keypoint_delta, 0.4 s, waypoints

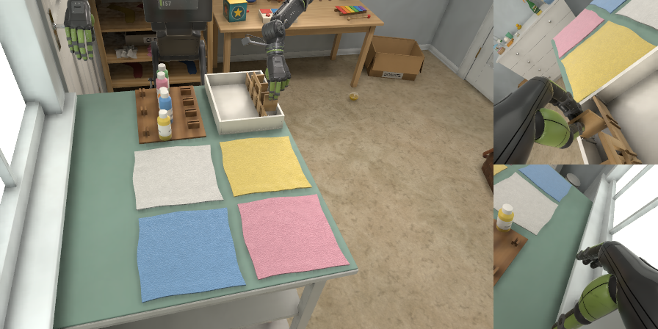R -455 620 1127, 0 100 0, 18 0 -98, 96, tips 15 -12 123, 21 106 124, 4 106 125, -13 107 122, -28 104 102. L 146 777 1149, 2 100 -10, -20 10 97, 0, tips 14 -40 123, 22 -55 125, 7 -55 125, -10 -43 56, -22 -42 51. Base. Camera 1682, 5 70 71, 100 -7 0

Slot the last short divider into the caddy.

R500500500500500500500500500t500500500 L500516500499501504501500496t501473487i498515493m498514493r500501500l501501501 B500500500
